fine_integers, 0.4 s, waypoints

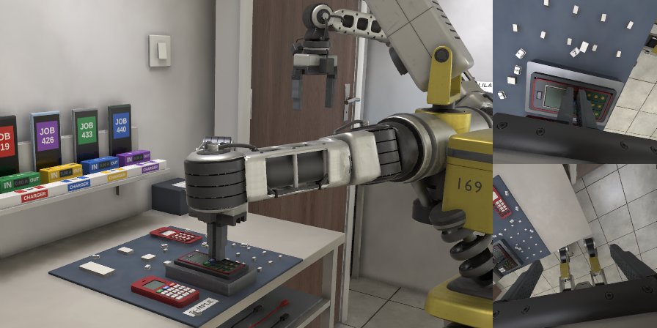R 401 -44 332, 0 0 -100, 0 -100 0, 110. L 330 324 56, 0 0 -100, -97 -23 0, 7. Base. Camera -486 1020 466, 71 -67 -20, -68 -73 2
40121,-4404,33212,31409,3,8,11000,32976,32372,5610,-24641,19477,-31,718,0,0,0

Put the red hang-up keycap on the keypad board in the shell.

40126,-4401,33209,31409,4,7,11000,32976,32368,5903,-24639,19477,-30,1118,-2,0,0
